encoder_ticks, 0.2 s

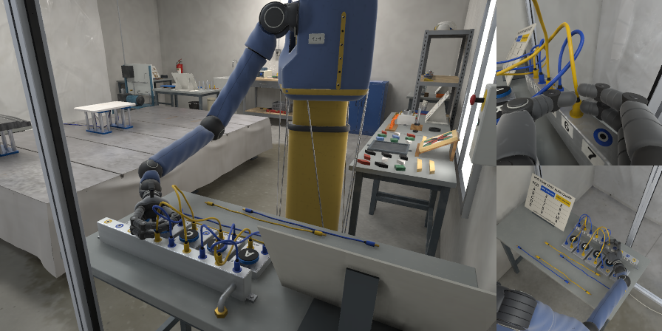R joints 8 30 8 69 -41 20 106, 879 -504 108, 88 47 -8, 47 -88 -1, 2, tips 0 -16 159, 15 6 161, -15 12 161. Torso joints 925. Base. Camera 1641 -108 605, -93 -15 -34, -16 99 0
2135,2386,2141,2835,1577,2270,3254,2,0,-16,159,15,6,161,-15,12,161,925,0,0,2048

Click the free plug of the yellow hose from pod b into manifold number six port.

2135,2386,2141,2834,1577,2271,3253,14,0,-23,159,15,19,160,-15,20,160,925,0,0,2048
